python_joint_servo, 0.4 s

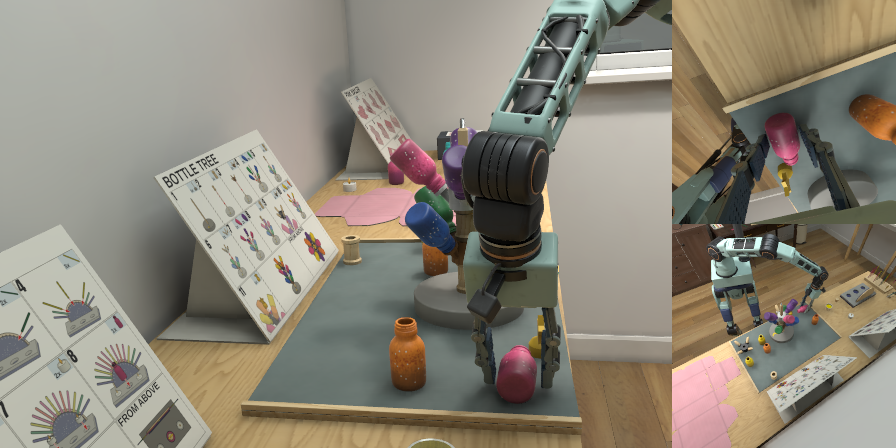R joints -49 70 32 63 -44 74 -18, 315 492 43, 7 -31 -95, 97 26 -1, 54. Torso joints 414. Base. Camera 58 1218 458, 55 -79 -28, -83 -55 -8
arm.servo_j([-0.859, 1.230, 0.566, 1.104, -0.764, 1.284, -0.314])
arm.gripper.move(0.054)
torso.move(0.414)
base.move(0.000, 0.000, 0.000)

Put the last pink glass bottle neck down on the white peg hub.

arm.servo_j([-0.950, 1.311, 0.526, 0.937, -0.770, 1.434, -0.331])
arm.gripper.move(0.033)
